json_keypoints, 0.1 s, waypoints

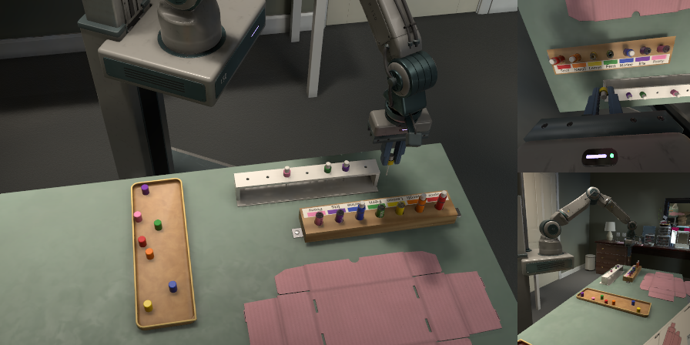R 600 -190 145, 0 0 -100, -87 -50 0, 15. Base. Camera 659 -1086 1091, -24 61 -76, 93 37 0
{"arm": {"points": [600.6, -190.9, 265.2, 615.0, -181.8, 145.2, 585.1, -199.1, 145.3]}, "base": [0.0, 0.0, 0.000]}

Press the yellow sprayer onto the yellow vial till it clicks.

{"arm": {"points": [638.4, -221.1, 262.1, 646.5, -215.7, 142.1, 629.1, -225.7, 142.1]}, "base": [-0.1, 0.0, 0.001]}
